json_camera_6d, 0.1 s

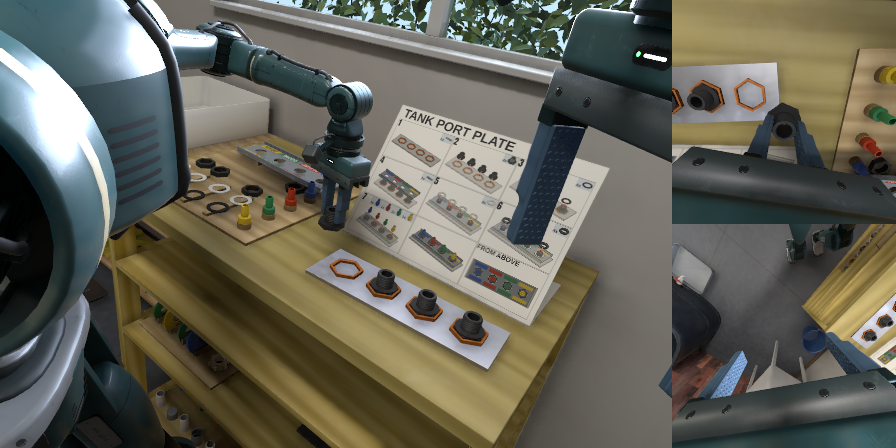R 131 29 234, -13 88 46, -20 -48 85, 110. L -5 -22 869, -13 87 47, -61 -45 65, 30. Base. Camera 1341, 13 -88 -46
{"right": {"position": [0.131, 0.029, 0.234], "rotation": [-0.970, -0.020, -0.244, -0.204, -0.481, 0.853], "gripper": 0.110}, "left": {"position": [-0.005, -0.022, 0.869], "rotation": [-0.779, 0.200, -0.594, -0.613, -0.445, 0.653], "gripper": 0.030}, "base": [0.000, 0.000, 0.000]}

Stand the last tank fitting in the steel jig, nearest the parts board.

{"right": {"position": [0.131, 0.029, 0.234], "rotation": [-0.970, -0.020, -0.244, -0.204, -0.481, 0.853], "gripper": 0.110}, "left": {"position": [0.021, 0.010, 0.838], "rotation": [-0.798, 0.189, -0.572, -0.589, -0.443, 0.676], "gripper": 0.022}, "base": [0.000, 0.000, 0.000]}
